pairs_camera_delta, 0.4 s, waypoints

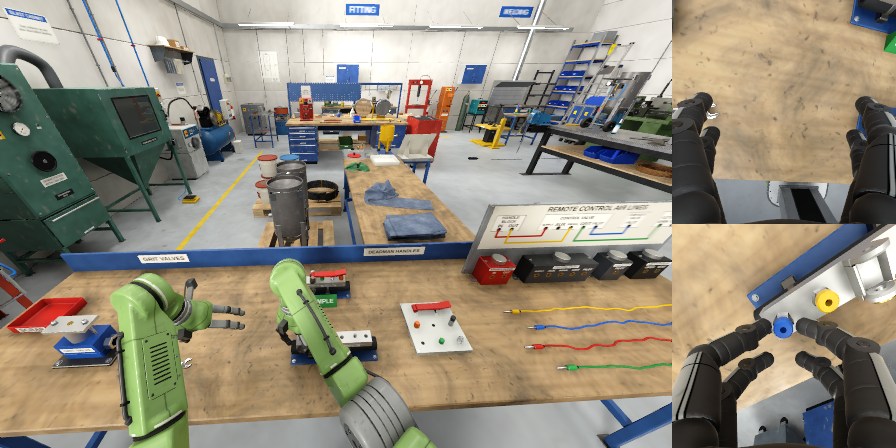R -110 336 656, 0 84 54, 88 26 -40, 21, tips 19 -18 147, 18 19 147, -18 19 146, -18 -19 147. L -339 283 626, 7 57 82, 98 -21 6, 126, tips 18 74 147, 18 -74 147, -18 -74 147, -18 74 147. Base. Camera 733, 0 -84 -54

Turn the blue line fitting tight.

R: position x=+6 y=+1 z=-2 rotation rx=+0.0 ry=-15.5 rz=-10.0 grip=-1 thumb thumb_x=+0 thumb_y=+0 thumb_z=+0 index index_x=+0 index_y=+0 index_z=+0 middle middle_x=+0 middle_y=+0 middle_z=+0 ring ring_x=+0 ring_y=+0 ring_z=+0 | L: position x=+1 y=-1 z=+0 rotation rx=+0.1 ry=+0.6 rz=+0.5 | base forward=+0 left=+0 turn_left=+0.0
